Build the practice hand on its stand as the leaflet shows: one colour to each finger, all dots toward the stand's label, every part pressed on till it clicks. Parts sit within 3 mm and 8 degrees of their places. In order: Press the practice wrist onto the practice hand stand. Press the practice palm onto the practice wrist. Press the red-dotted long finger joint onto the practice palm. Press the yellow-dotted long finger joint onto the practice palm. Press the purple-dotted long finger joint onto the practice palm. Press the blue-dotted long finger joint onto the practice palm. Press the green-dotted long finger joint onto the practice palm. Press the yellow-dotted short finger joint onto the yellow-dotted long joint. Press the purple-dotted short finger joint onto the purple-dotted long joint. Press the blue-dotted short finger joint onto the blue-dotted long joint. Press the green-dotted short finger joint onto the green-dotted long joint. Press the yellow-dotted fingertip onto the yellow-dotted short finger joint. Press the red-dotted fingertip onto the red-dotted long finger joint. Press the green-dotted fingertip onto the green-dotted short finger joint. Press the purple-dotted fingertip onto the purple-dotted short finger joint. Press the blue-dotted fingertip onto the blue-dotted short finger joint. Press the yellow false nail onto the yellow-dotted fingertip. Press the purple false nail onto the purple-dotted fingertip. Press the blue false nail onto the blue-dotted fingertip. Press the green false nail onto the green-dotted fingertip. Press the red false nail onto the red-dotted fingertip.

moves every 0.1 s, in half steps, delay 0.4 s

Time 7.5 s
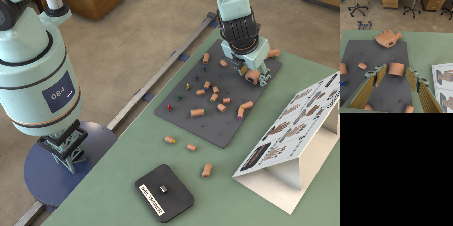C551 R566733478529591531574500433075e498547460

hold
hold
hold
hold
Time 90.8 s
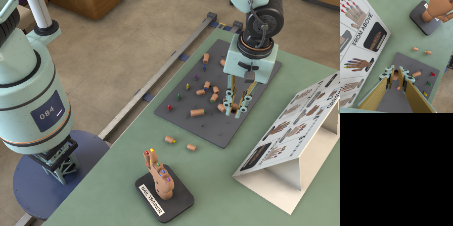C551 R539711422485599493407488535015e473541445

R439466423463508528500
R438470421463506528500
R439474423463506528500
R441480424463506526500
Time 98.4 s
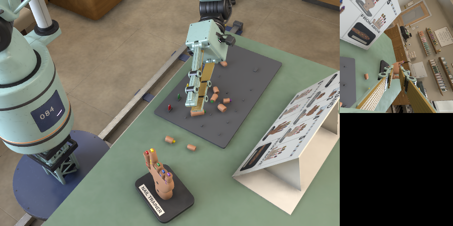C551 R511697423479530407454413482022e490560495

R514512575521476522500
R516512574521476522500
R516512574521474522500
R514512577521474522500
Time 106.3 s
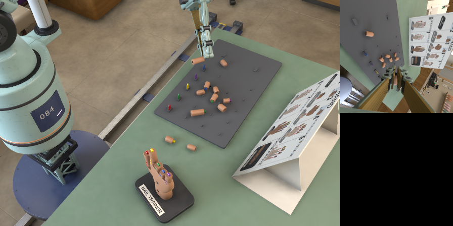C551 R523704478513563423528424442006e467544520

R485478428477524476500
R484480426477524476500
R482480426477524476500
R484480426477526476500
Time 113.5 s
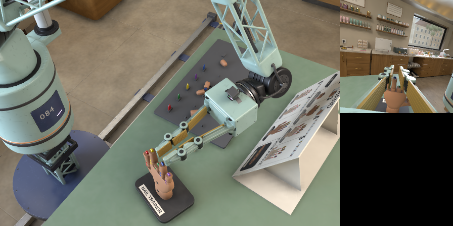C551 R492686371420514442441498581020e498574436

R514502530525472511500
R515504534525472511500
R516506536527472511503
R516510539527472511500
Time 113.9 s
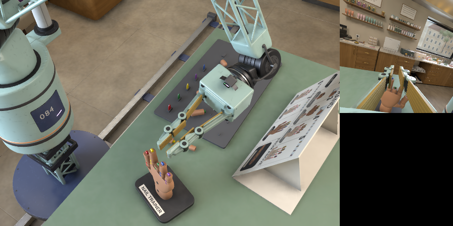C551 R493685375430517431429480567020e495567445

R517508543527472511500
R520512545525472513500
R520512545525472513500
R520516549527472511500
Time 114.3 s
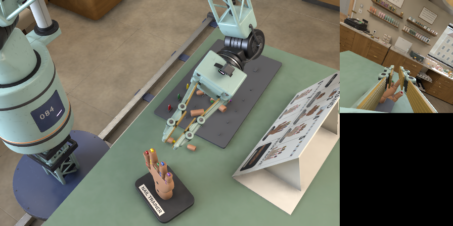C551 R496686382444524421419463546020e491559456

R520516549527472511500
R521518551527472511500
R523520552527472513500
R521520553529472512500
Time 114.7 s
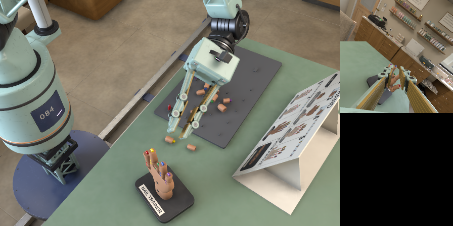C551 R500689392458533415417449521023e486552466

R524522554529472510500
R521524553527472511500
R522526555527472513500
R521526553529472512500
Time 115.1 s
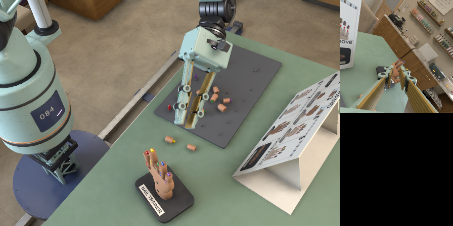C551 R505692402473544415421439494023e481546473

R521524553529472512500
R523526550529472512500
R523530550529472512500
R520528549529472512500
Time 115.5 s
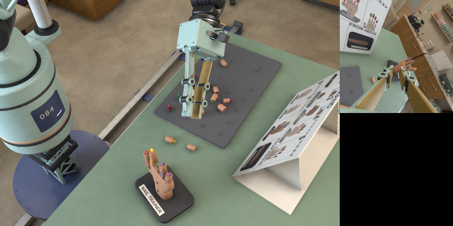C551 R509698414485557419431435467023e475540478

R520530547529470512500
R520530547529470512500
R517530543529472510500
R519532541529472512500
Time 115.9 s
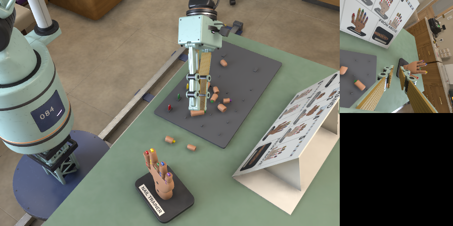C551 R514703425494570428446437443023e471536480

R516532537529472512500
R516532536529472512500
R515530534529472512500
R514530528529472512500
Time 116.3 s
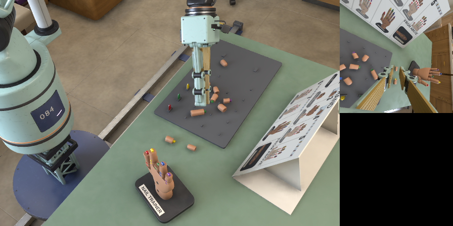C551 R518710434501581441466445424023e468534479

R511532524527472513500
R508530519527474511500
R507528515524476509500
R506524511524478509500
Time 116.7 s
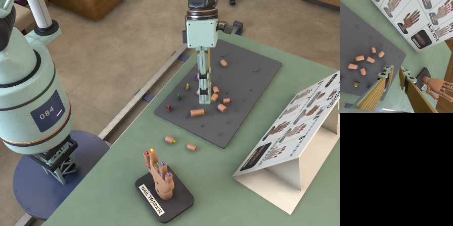C551 R521716442503590457488457410023e468534474

R506522509522480508500
R507516503515486505500
R502508502509492502500
hold
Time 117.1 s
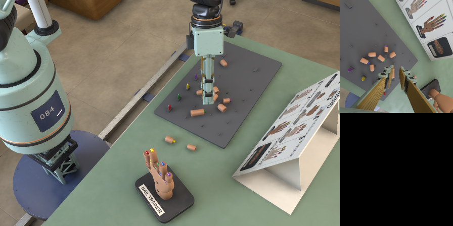C551 R523722446502596472509472404023e470535468

R500502500504500501500
hold
hold
R498500500
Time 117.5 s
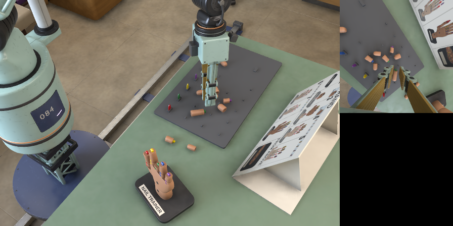C551 R524725447500598480519481404023e471536465

hold
hold
hold
R499518496498498498497
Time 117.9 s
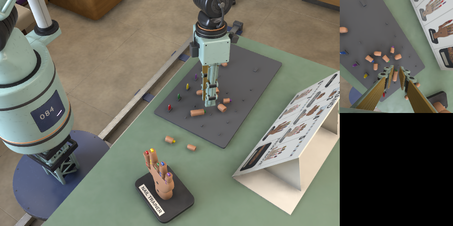C551 R524725447500598482519482403023e471536464

R499534494497498496500
R500542492
R500534492
R501522496
R500516498
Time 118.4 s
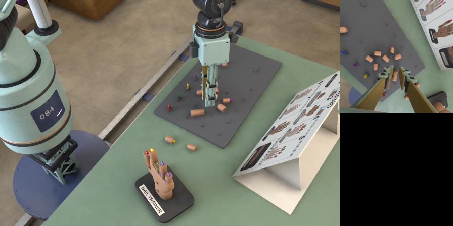C551 R523727447500598481519481404022e473538464

R500508498
hold
R502502498
hold
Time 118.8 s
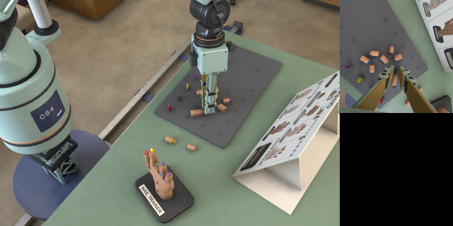C551 R524734446501598481519481404020e477542463

R500502500
R500500502500500500480
R500500500
hold
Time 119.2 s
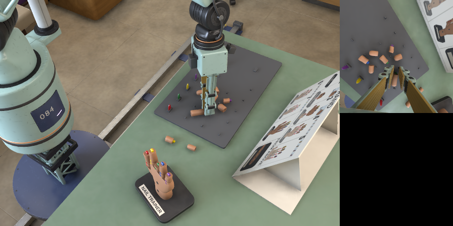C551 R524735445501598481519481404020e478543463

hold
hold
hold
hold
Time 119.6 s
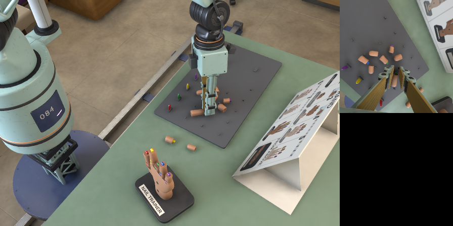C551 R524735445501598481519481404012e478543463

hold
R500492500
R500480500498504500500
R498464498496510499500
R497452495492518500500
R496444491488526501500
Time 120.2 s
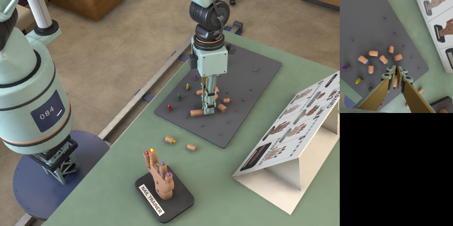C551 R524735445501598481519481404006e477542463

R496440489486532501500
R495442487484536499500
R495446485482536500500
R494450483479536498500
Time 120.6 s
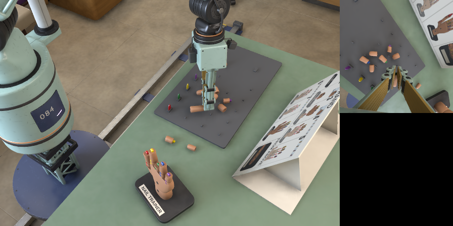C551 R523727444501597477510477403006e472537465

R494454483479536498500
R494454483479536496500
R496456480479536496500
R494460481479534496500
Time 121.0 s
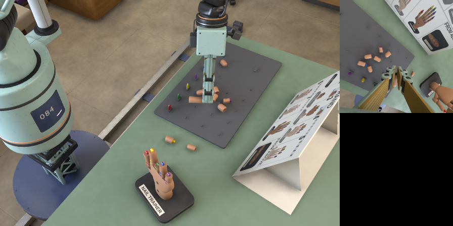C551 R522715441495595468485468406006e467532469

R494464479479534496500
R494466479477534497500
R493468477476534495500
R493470477474532495500
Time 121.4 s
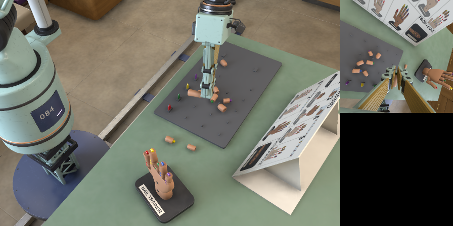C551 R521705438489590458461457418006e465531471

R493470477474532495500
R493474477474532495500
R493474475474532493500
R491478475474530493500
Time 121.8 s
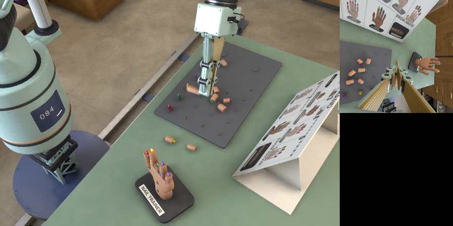C551 R520698433481584449441449437006e466532473

R493478475472530494500
R493480475472528494500
R490482473470528494500
R490484473470528494500
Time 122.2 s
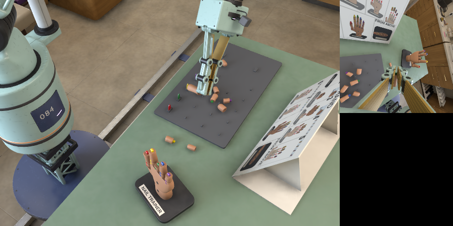C551 R518692428473577442426445461006e469534474

R490486473470528494500
R490484473470526494500
R490486473468524492500
R490488473468524492500
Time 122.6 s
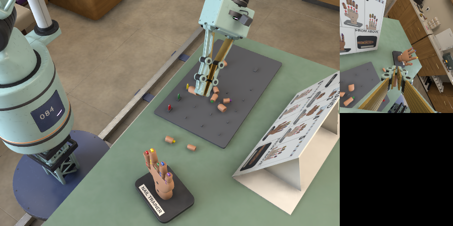C551 R516688423464567435418445488006e474539474

R490490473468524494500
R488492472466524495500
R488492472466522495500
R488494474464520495500
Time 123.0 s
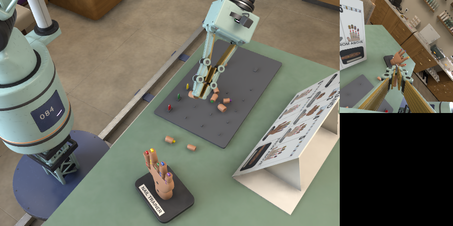C551 R514684417455556430414451515006e480545473

R488494474464520495500
R488496472464520493500
R486496470464518495500
R486498472462516496500
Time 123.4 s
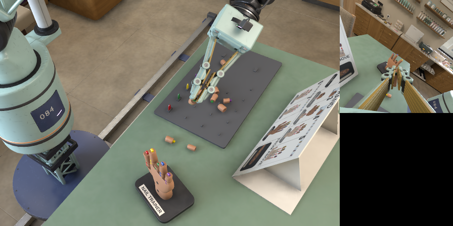C551 R512682412446543428417461540006e487553471

R488498474462516496500
R486498472463516498500
R483500469463514498500
R477504460465514499500
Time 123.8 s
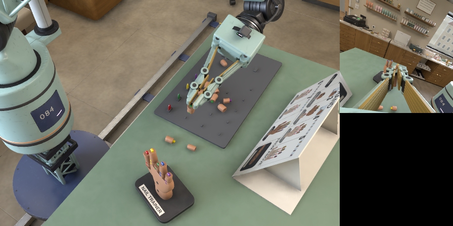C551 R510681406437528427422478559006e495563467

R471508449472514502500
R457516431485516505500
R445522422493518508500
R434532418500518508500
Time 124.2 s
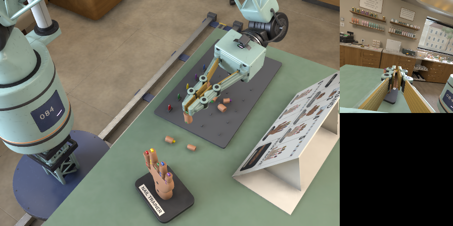C551 R507680400430512430429498570006e501573461

R435534426500516508500
R452526449501510506500
R474516475501504504500
R491506494
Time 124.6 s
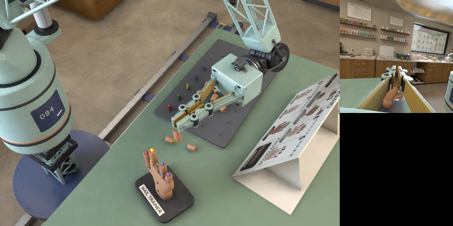C551 R497684386421502438438503579006e504581444

R497504496502500500500
hold
hold
hold
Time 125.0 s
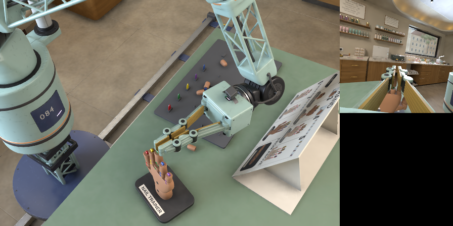C551 R488689376417499444444500583006e505586436

hold
hold
R498500500
R498500500500498502500
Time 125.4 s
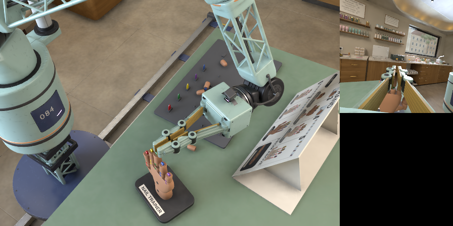C551 R488689376417499445445500583006e504585435

hold
R500502500
R500504500
R500508500
R500512500
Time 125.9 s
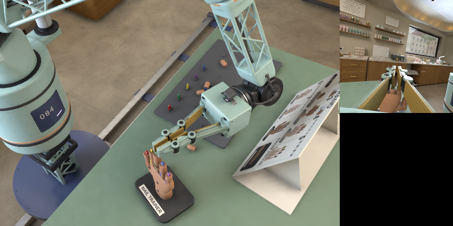C551 R488689376417499444444499583006e504585436

R500514500
R500514500
R500516500
R500516500
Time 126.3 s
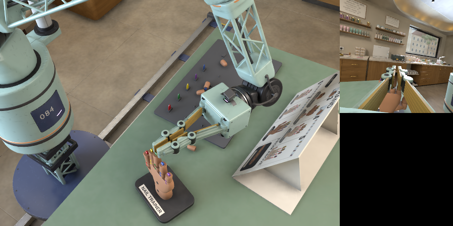C551 R488690376417499444444499583006e505587435

R500516500
hold
R500500500502500498500
hold
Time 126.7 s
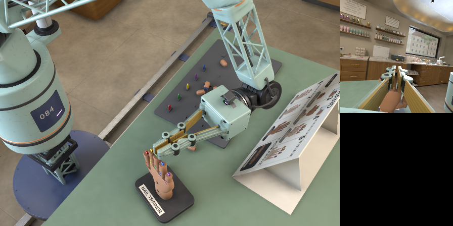C551 R488692376417497444444500583006e506589435

hold
hold
hold
hold
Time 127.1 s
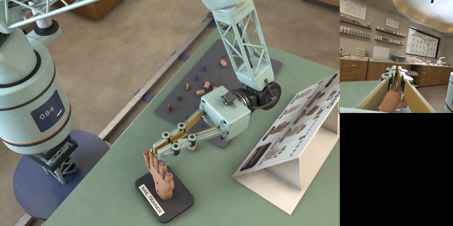C551 R488692376417497444444500583006e506589435

R500500500502500500510
R500500500502500500505
hold
hold
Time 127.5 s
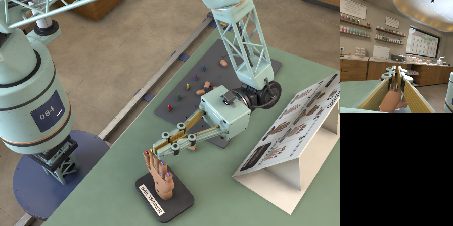C551 R488692376417498444444500583006e506589435

hold
hold
hold
hold
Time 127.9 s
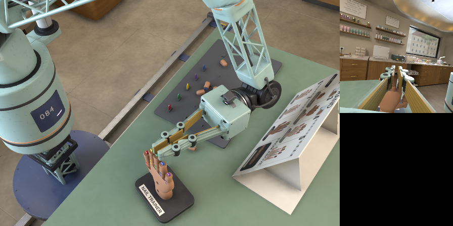C551 R488692376417498444444499583012e506588435

R500492500
R500484500
R500472500504498499500
R500468502508494500500
R501472506515488501500
R504484507521482502500
R502494512528480504500
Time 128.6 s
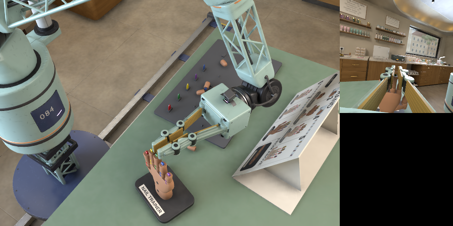C551 R488689376418499443443499582012e504585436

R502498512529478504500
R505502515531476504500
R508504517531476502500
R508508521533476501500
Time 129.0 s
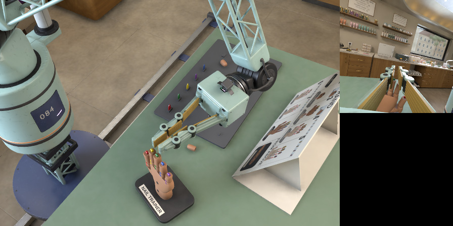C551 R488685377425506435434486574012e500575442

R508510521533478501500
R507512523533478501500
R509514523533478501500
R507514525533478501500
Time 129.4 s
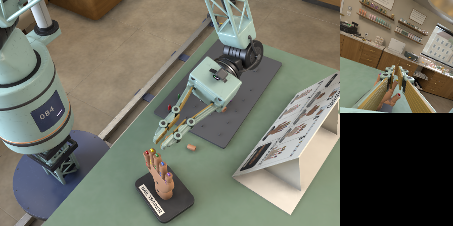C551 R490686381437518425424469557012e494563451

R507516525533478501510
R508520527533476501500
R508522529533476503500
R508524529533478503500
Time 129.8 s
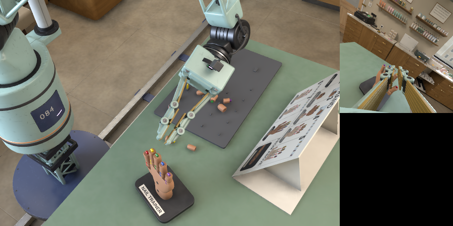C551 R491689386449534421417457535012e486553457

R508524529533478503500
R508526529535478501500
R508526529535478501500
R508528529535478503500
